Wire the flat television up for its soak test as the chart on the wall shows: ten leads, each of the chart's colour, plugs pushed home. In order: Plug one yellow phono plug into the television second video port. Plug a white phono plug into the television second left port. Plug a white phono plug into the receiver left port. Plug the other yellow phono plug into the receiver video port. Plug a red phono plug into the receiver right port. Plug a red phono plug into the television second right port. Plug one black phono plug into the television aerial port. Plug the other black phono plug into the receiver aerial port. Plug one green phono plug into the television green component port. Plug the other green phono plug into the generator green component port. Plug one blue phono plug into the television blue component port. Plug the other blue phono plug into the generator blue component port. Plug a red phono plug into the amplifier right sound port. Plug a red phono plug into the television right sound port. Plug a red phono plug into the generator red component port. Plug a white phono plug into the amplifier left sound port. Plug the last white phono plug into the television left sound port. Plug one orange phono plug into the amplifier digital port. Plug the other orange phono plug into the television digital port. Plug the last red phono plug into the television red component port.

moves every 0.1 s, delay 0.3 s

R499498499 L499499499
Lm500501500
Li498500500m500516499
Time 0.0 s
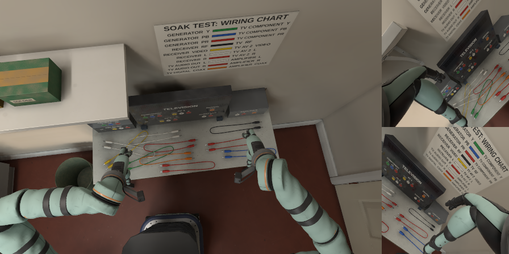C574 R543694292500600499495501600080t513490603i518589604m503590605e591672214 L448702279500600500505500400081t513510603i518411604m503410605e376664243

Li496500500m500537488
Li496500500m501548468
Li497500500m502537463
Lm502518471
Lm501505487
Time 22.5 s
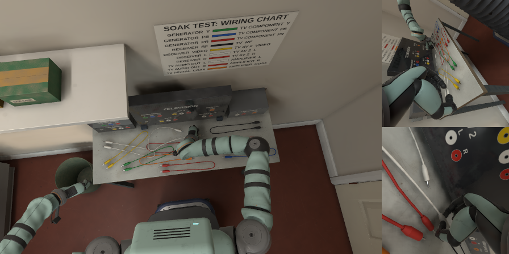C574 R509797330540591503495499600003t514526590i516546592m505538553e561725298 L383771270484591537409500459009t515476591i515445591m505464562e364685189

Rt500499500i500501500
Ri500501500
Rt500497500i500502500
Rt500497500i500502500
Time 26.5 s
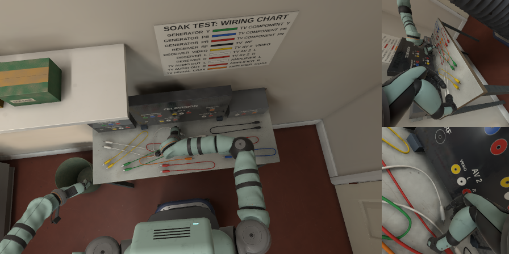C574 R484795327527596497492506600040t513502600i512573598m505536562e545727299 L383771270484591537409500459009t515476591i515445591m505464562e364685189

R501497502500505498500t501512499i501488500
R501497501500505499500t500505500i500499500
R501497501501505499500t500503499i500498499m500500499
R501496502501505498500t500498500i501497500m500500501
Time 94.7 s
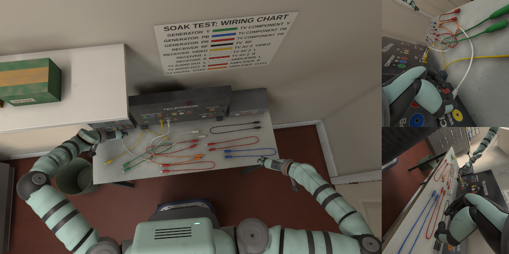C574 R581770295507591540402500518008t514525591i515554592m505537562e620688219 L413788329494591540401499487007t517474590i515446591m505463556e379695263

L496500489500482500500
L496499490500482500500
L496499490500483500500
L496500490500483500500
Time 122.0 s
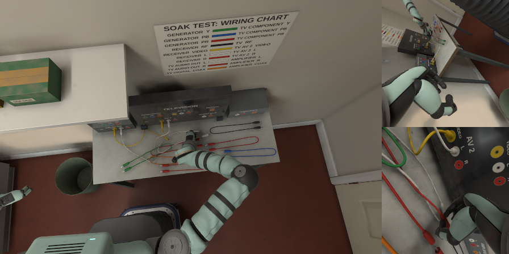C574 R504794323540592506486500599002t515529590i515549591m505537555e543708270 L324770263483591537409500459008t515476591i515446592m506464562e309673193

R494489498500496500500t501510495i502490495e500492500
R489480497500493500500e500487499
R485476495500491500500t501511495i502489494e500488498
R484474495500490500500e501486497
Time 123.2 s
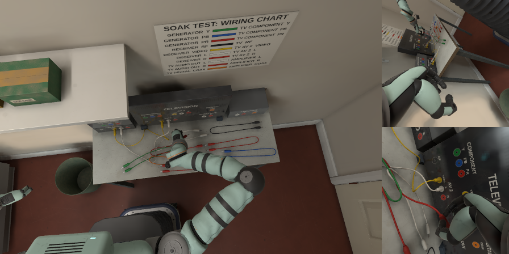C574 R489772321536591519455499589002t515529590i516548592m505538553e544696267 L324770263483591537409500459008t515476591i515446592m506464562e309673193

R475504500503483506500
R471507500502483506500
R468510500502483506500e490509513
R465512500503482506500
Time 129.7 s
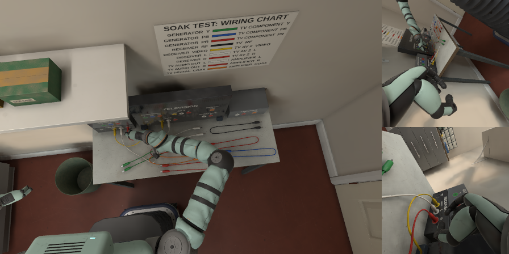C574 R435782328476588540405470511009t515524590i515555592m505537560e525715284 L324771263484591537409500459008t515476591i515446592m506464562e309673193

R546501493497518495500i500499499e522489483
R547501493497518495500
R547501493496517495500
R547501494496517495500
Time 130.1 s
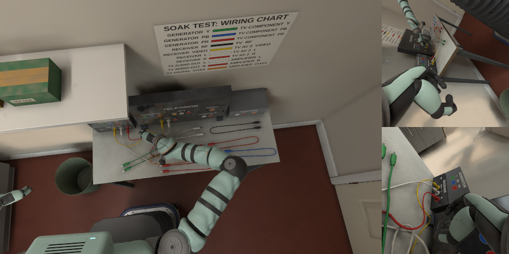C574 R453781326494592540410478537009t515524590i515555592m505536562e535709278 L324770263484591537409500459008t515476591i515446592m506464562e309673193

R546500494496517495500
R545500494496518495500
R544500494497518495500
R541501494497517494500e507491489
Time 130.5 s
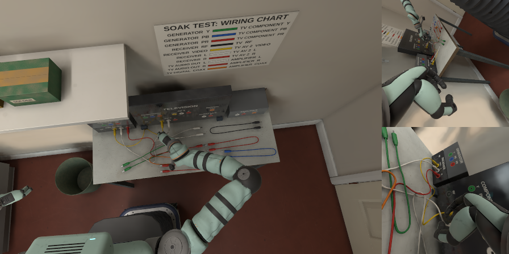C574 R474782322510593534422486561008t515524590i515554591m505536562e544705269 L324771263484591537409500459008t515476591i515446592m506464562e309673193

R538503495496517494500
R533506496496518495500
R529509497497518495500
R524511497497517495500
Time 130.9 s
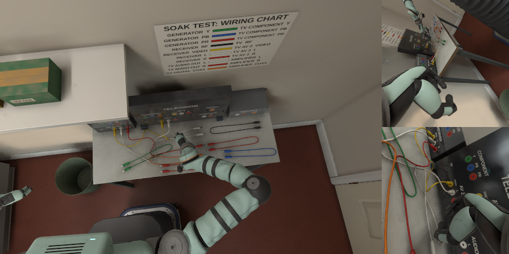C574 R494783320525594524440495580008t515524590i515554591m505536562e550701261 L324770263483591537409500459008t515476591i515446592m506464562e309673193

R520511497497515495500
R515509498497512496500
R509507498498509497500
R504504498
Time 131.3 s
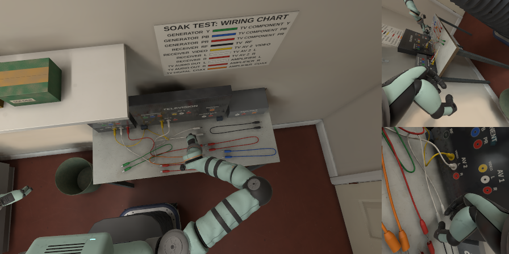C574 R506788318537592511464504593008t515524590i515554591m505536562e551702260 L324771263483591537409500459008t515476591i515446592m506464562e308673194

R502500499500502499500
hold
hold
R499507499500501501500
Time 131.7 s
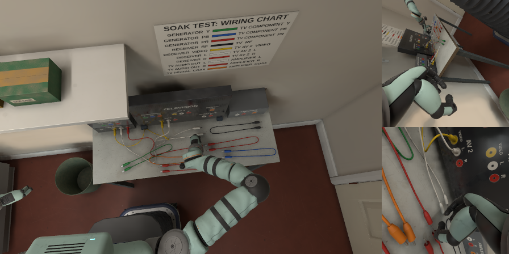C574 R510791317541591504474507596008t515524590i515554591m505536562e550704262 L324771263483591537409500459008t515476591i515446592m506464562e308673194

R498516499500503501500
R498519500500503500500
R499518500501502500500
R500515499
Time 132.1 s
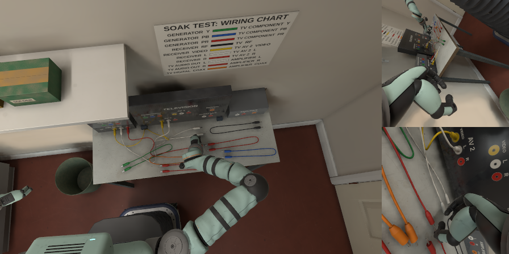C574 R510793317541591503476507597008t515524590i515554591m505536562e549705263 L324770263483591537409500459008t515476591i515446592m506464562e308673193

R500512498e495507506
R500506498
R500501499
Ri500500501
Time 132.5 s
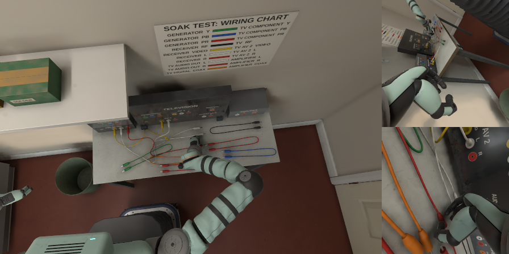C574 R509801317541591503479507598008t515524590i515554591m505536562e547710266 L324770263483591537409500459008t515476591i515446592m506464562e309673194

Rt500504500i500496501
hold
R500500499499501500500t500504500
Ri501496501
Rt500502500i501496501
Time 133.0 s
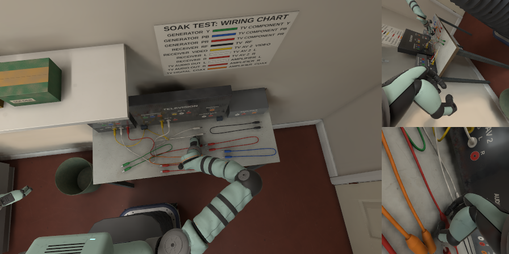C574 R509802317541591503479506598006t515526590i515553591m505536562e546711267 L324771263483591537409500459008t515476591i515446592m506464562e309673194

R501501498t500497500i501495500
Rt500500499i500498499
Rt500504497i500496497m500500498
Rt501508496i501495497m500500497
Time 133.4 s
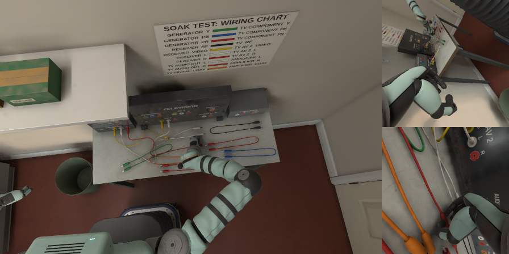C574 R509802317541591502480507598002t515528591i515550592m505536562e546711267 L324771263484591537409500459008t515476591i515446592m506464562e309673194

hold
R501496498t501507497i501493498m500500497
R501488498m500500497
R500481500t501506498i501494498
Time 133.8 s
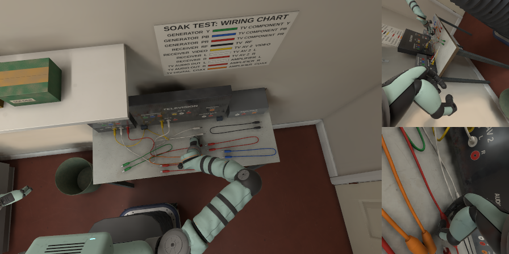C574 R509802317541591502480507598001t515528589i515549590m505536560e546711267 L324771263483591537409500459008t515476591i515446592m506464562e309673194

R500480499t500504499i500497499m500500497
R500485499t500503499
Rm500500498
R501498499m500501498
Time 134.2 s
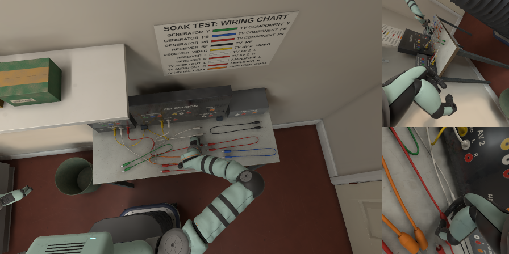C574 R509797317541591502480507598001t515528590i515548591m505536557e547708266 L324770263483591537409500459008t515476591i515446592m506464562e309673193

hold
hold
R497496501501496501500
R494492502502491503500
R491490504502487504500
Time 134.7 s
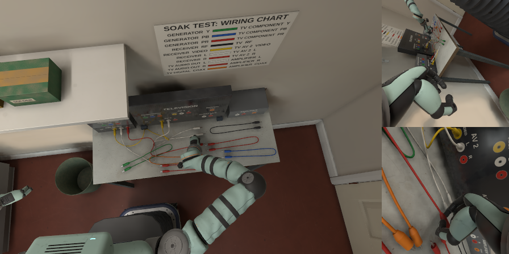C574 R509794317541591502480507598002t515528590i515548592m505537554e548706264 L324770263483591537409500459008t515476591i515446592m506464562e309673193

R490489505503485504500
R489490505503484505500
R489491504503483505500i501496498
R490492504503483505500t501505498
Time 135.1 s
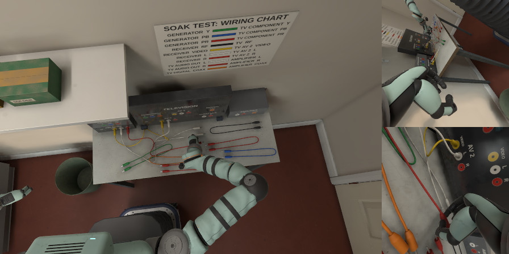C574 R507792319537592509468504595002t515528590i515548592m505537554e550705262 L324770263483591537409500459008t515476591i515446592m506464562e309673193

R492494504503483506500i501495497m500500499
R493496503503482506500t501506497i501494496
R493497503503482505500t501507497i501493496
R493497503503483505500
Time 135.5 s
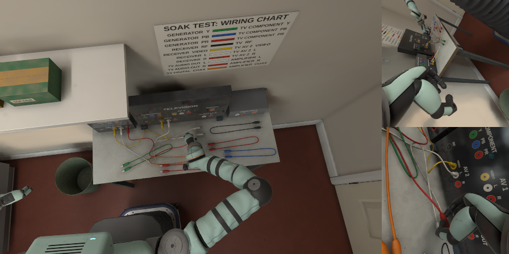C574 R501788322525594523442496581002t515528590i516548591m505537554e552703258 L324770263483591537409500459008t515476591i515446592m506464562e309673194

R494498503503483506500t501508497i501492496
R494497503503483506500t501506498i501495498
R494496502504483505500i501494497
R494496502503483505500
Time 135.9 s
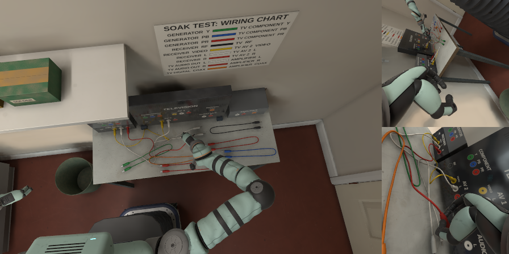C574 R497787324512594531425489565001t515528590i515548591m505537553e553703257 L324770263483591537409500459008t515476591i515446592m506464562e309673194

R494496503503482505500
R493495503503482506500
R493494503503483506500e497511506
R491494504503483505500e496511507
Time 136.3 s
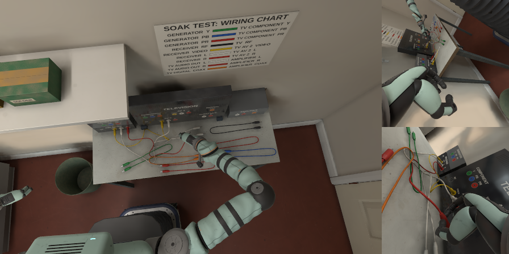C574 R494786325496593536412479542001t515529590i515548591m505537553e554705257 L324770263483591537409500459008t515476591i515446592m506464562e309673194

R489493505503483505500
R488492506503483505500t501507497i501493496
R487493507503484505500t501508496i502492496
R486498510502487504500
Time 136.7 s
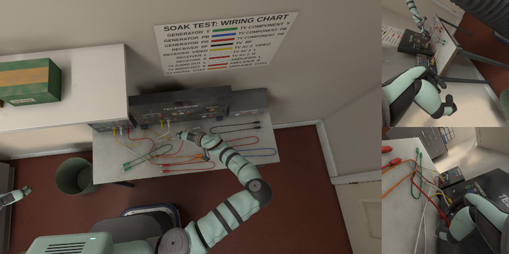C574 R490785327478590537406471516001t515529590i515548591m505537553e552708259 L324770263483591537409500459008t515476591i515446592m506464562e309673193

R486503512502490503500t501509496
R489507514501494502500
R493508513
R496504508
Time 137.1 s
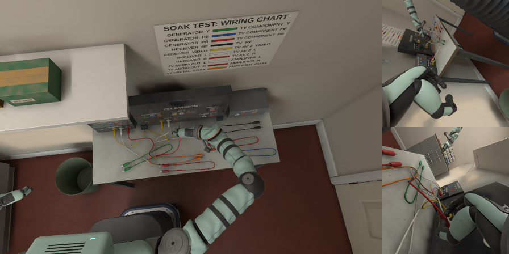C574 R484783331463587534407464492001t515529590i516548591m505537553e547712266 L324770263483591537409500459008t515476591i515446592m506464562e309673193

Rt502507497i500493496
Rt501504499i499495498
Ri499496498
Rt501504499
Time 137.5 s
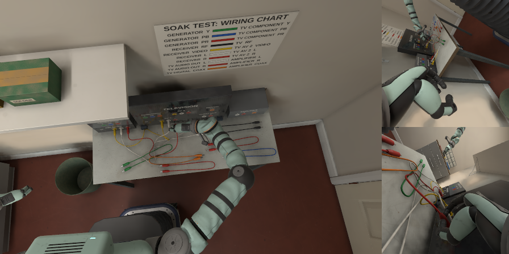C574 R480786337460586532408462487001t515529590i517548592m505537553e542717271 L324771263483591537409500459008t515476591i515446592m506464562e309673193

Rm500500501
R502498500501501500500
R502498501
R501498503
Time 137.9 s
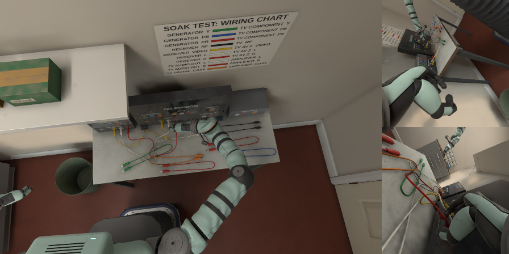C574 R480786337460586533408462487002t515528591i515548592m505537553e542717271 L324770263483591537409500459008t515476591i515446592m506464562e309673193

R500498504
R499498504
R499499504
Rt500505498
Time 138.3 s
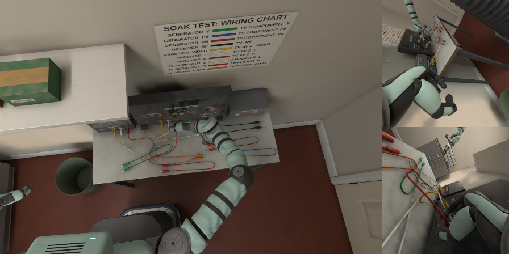C574 R481786338460585534408462487002t515528591i515548592m505537554e542717271 L324770263483591537409500459008t515476591i515446592m506464562e309673193

Rt499506497i501495497
Rt499507497i501494497m500500499
Rt499508496i501493496
R501498500t500509496i502492496
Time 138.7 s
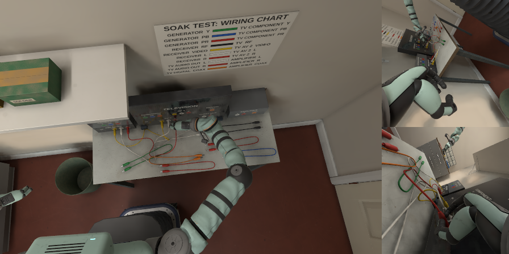C574 R480786339460585533408462487002t517528591i515548592m505537554e541718272 L324770263483591537409500459008t515476591i515446592m506464562e309673193

R501498497
R501498495
R501498493t499507497i500493496
R500498493t499504498i499495497
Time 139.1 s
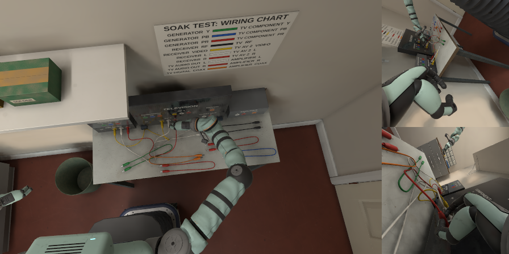C574 R480786339460585534408462487001t516528591i516548592m505537553e541718272 L324770263483591537409500459008t515476591i515446592m506464562e309673194

Ri500496497
R500498498t500504498i501496498m500500501
hold
hold
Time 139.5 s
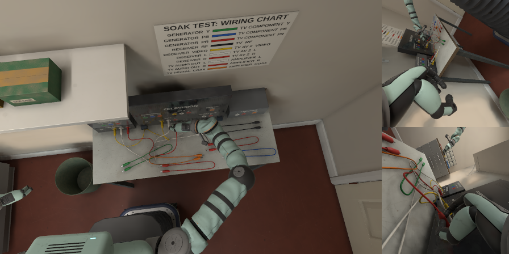C574 R480786337460585534408462487002t515528591i515548592m505537553e542717271 L324770263483591537409500459008t515476591i515446592m506464562e309673193

R500498501500499500500
R500499503499499500500
R499499504
R499499504
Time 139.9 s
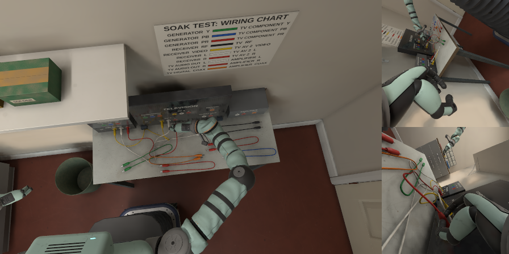C574 R480786337460585533408462487002t515528591i516548592m505537554e542717271 L324770263483591537409500459008t515476591i515446592m506464562e309673193

R499499504
R500498504
hold
Ri501495497
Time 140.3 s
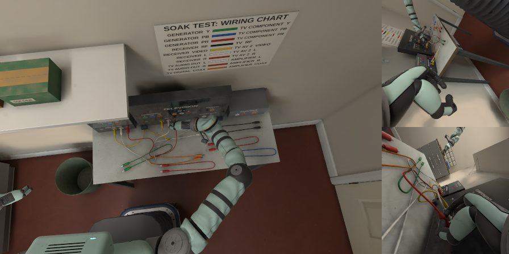C574 R480786339460586532408462487002t515528591i516548592m505537554e541718272 L324771263483591537409500459008t515476591i515446592m506464562e309673193

R500499500t500505498i501494497
Rt500506497i501494496m500500499
Rt500507497i501493496
Rt501510495i502490494
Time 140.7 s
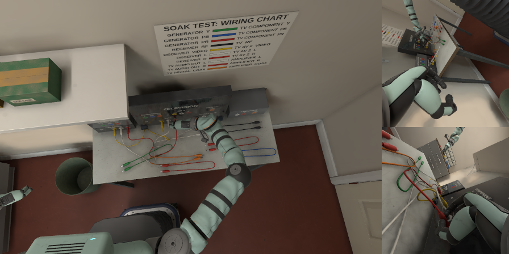C574 R480785340460586532408462487002t516528591i516548592m505537554e540718273 L324770263483591537409500459008t515476591i515446592m506464562e309673193

R501498501t501517491i503484490m500500501
R502497503501500500500t502522486i504480485m500500501
R501498503t501520488i502482487
R500498503501500500500t502522486i503480484m500500499
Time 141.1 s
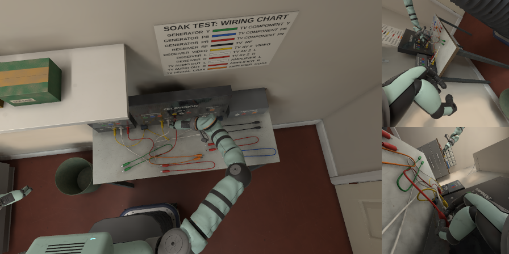C574 R480786340460586532408462487001t516528591i517548592m505537553e540718273 L324770263483591537409500459008t515476591i515446592m506464562e309673193

R501499502501499500500i504480484
R501499503
R501499503502500500500
R501499504502500500500
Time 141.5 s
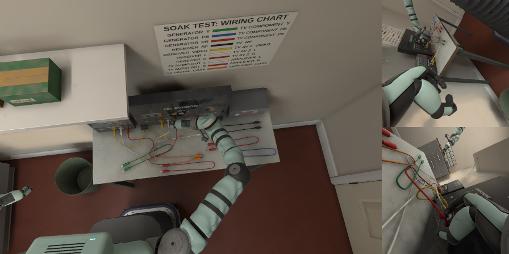C574 R480785341460585533408463486001t516529591i516548592m505537553e539719273 L324770263483591537409500459008t515476591i515446592m506464562e309673193

R501499506
R501499507501499500500
R501499507502499500500
R501499508
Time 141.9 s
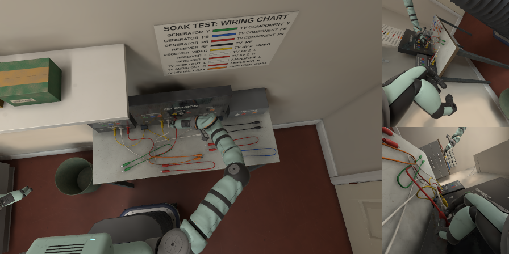C574 R480786341460585534409463484001t517529591i516548592m505537553e539719274 L324770263483591537409500459008t515476591i515446592m506464562e309673194

R502499508501500500500
R502499507
hold
hold
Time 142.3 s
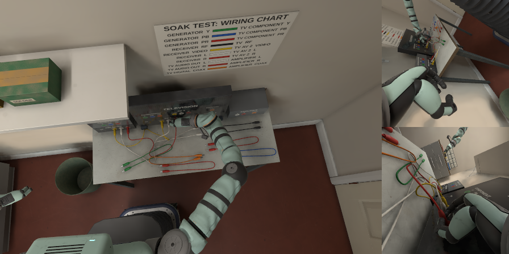C574 R480785343459584535409463482000t518530590i516549592m505537553e537720275 L324770263484591537409500459008t515476591i515446592m506464562e309673194

Rt500519486i504480485
R502500503t499510494i502489494
R502500501t499500500i500499500
R502500500t499499500i499501500
R502498499t499498501i497502500
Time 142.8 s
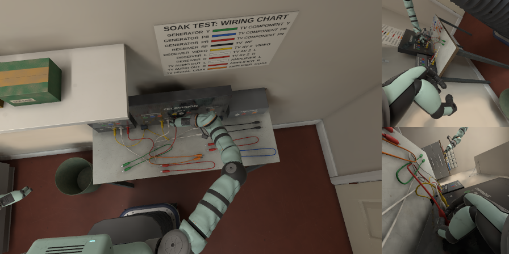C574 R480785343459584535409463482000t519530590i516549592m505537553e536720275 L324770263484591537409500459008t515476591i515446592m506464562e309673194

R505491497t500497500i499502499
R508483493t500499500i500499499
R510482486500503500500t500496500i500503499
R512486482500508499500t498497500i499503500m500499504
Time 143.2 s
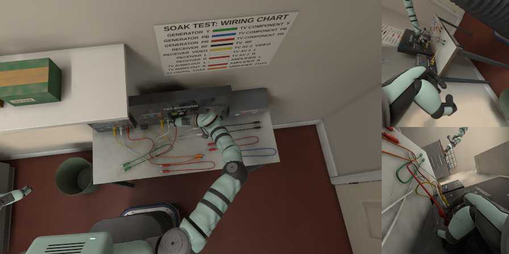C574 R480785344459584535409463482002t519529590i516551593m505537553e537720275 L324771263483591537409500459008t515476591i515446592m506464562e309673194

R514493486498512498500t497497500m500500505
R516498494497515498500t496499500m500501506
R520500500498517498500t497499500m500500505
R524501501498518498500m500500504
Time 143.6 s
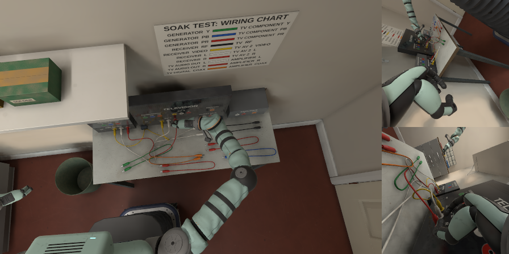C574 R485779339462585538407464488006t519526590i515553592m505537553e545714269 L324770263483591537409500459008t515476591i515446592m506464562e309673193

R531502500497518497500m500499503
R538503500497517497500m500500502
R545504501498517497500
R549504501498517497500m500500501
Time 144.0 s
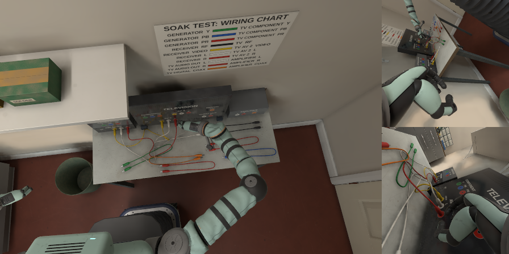C574 R494780338476587543406467513008t515525590i515554592m505537560e551710262 L324771263483591537409500459008t515476591i515446592m506464562e309673193

R550505501498517497500
R551505502498517497500
R551504502498517497500
R550504502498518497500
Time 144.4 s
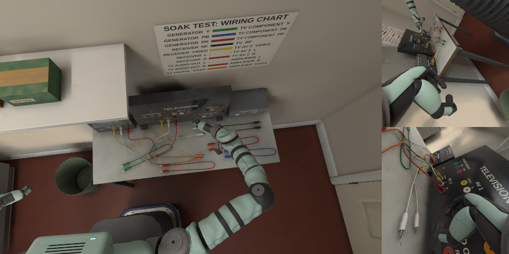C574 R514782339491590543412472539008t515524590i515554592m505537562e555708255 L324770263483591537409500459008t515476591i515446592m506464562e309673193

R551504502498518496500
R550504501497518496500
R549504501497518497500
R547504502498518497500
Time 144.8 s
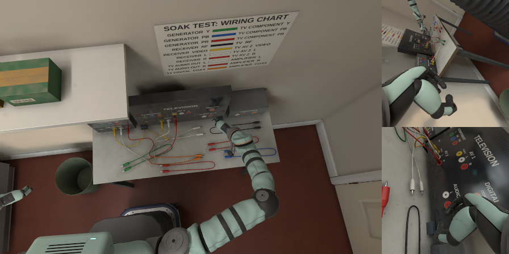C574 R540785340508591540427478565008t515524590i515554592m505537562e558707250 L324770263483591537409500459008t515476591i515446592m506464562e309673194

R543504502498518496500
R538504501498518496500
R532502501498517496500
R527502501497517496500
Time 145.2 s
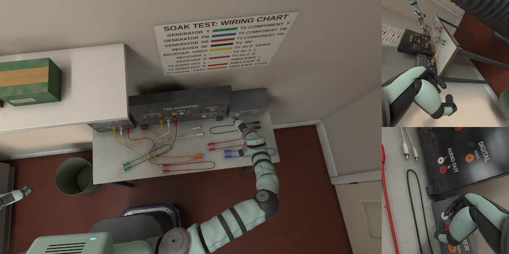C574 R560787340520592533444484581008t515524590i515554592m505537562e558707250 L324770263483591537409500459008t515476591i515446592m506464562e309673194

R522501501497517497500
R517500501498516497500
R512500500499513497500
R508499500499509497500
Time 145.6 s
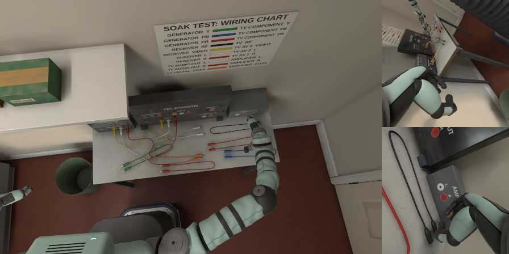C574 R575790341532592522466490594008t515524590i515554592m505537562e555706254 L324770263483591537409500459008t515476591i515446592m506464562e309673194

R503498500499505498500
hold
hold
R500499499
